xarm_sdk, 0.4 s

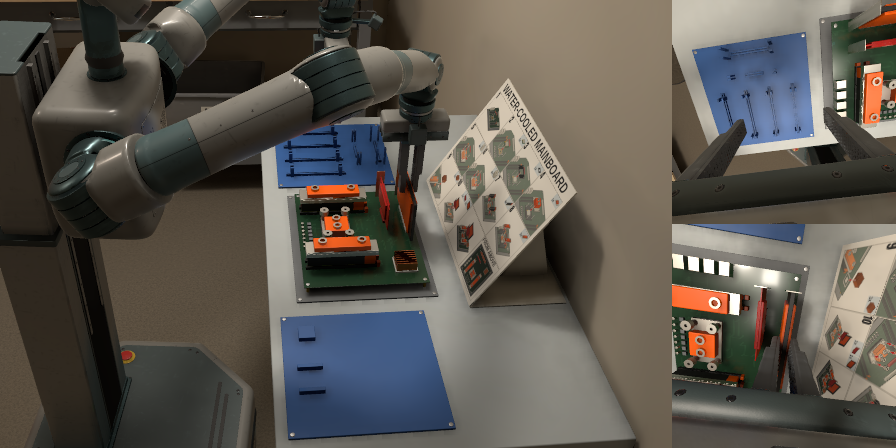R 618 61 964, 0 -1 -100, 99 11 0, 13. L 459 278 1028, 0 0 -100, 11 -99 0, 117. Base. Camera 444 -1229 1863, 2 79 -61, 100 0 4
right.set_servo_cartesian([618.0, 61.4, 964.5, 179.8, 0.4, 96.2])
right.set_gripper_position(89)
left.set_servo_cartesian([458.9, 277.5, 1028.2, 179.8, 0.2, 6.6])
left.set_gripper_position(780)
base.move(0.0, 0.0, 0.0)

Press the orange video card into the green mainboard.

right.set_servo_cartesian([617.0, 61.0, 955.4, 180.1, 0.2, 96.2])
right.set_gripper_position(0)
left.set_servo_cartesian([458.8, 277.6, 1028.3, 179.8, 0.2, 6.6])
base.move(0.0, 0.1, 0.0)
